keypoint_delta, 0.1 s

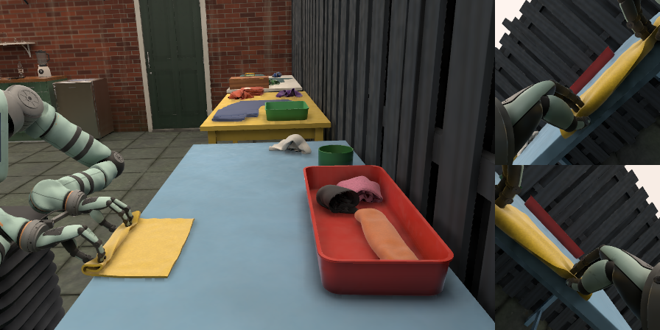R -329 410 732, 62 78 -3, 78 -62 -4, 6, tips 13 30 104, 18 48 106, 4 49 105. L -328 417 901, 62 78 -3, -78 62 4, 18, tips 13 -24 105, 18 -55 106, 4 -55 106. Base. Camera 425, -1 29 96, 100 4 0

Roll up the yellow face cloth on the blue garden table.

R501501500503496499495503500t501510497i499492497m500496498 L503499500507495499492507500t500496500i500506500m500506500
